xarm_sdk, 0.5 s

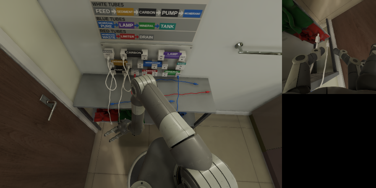R 247 486 665, 2 65 -76, -96 22 16, 26, tips 0 -26 176, 30 125 156, 0 23 178, -30 121 161. Base. Head 22 60. Camera 2 182 1772, 47 19 -86, 37 -93 0
arm.set_servo_cartesian([246.6, 485.6, 665.4, 168.1, 39.2, -110.4])
arm.set_gripper_position(143)
arm.move_thumb(0.0, -25.6, 175.9)
arm.move_index(30.3, 125.1, 156.3)
arm.move_middle(0.0, 23.3, 178.2)
arm.move_ring(-30.3, 120.7, 160.5)
base.move(0.0, 0.0, 0.0)
head.move(21.9, 59.8)

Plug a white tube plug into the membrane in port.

arm.set_servo_cartesian([250.7, 512.5, 629.7, 168.4, 40.7, -113.5])
arm.move_thumb(0.0, -25.7, 175.8)
arm.move_index(30.3, 125.7, 156.8)
arm.move_middle(0.0, 23.4, 178.2)
arm.move_ring(-30.3, 124.0, 157.1)
base.move(-0.1, 0.0, 0.0)
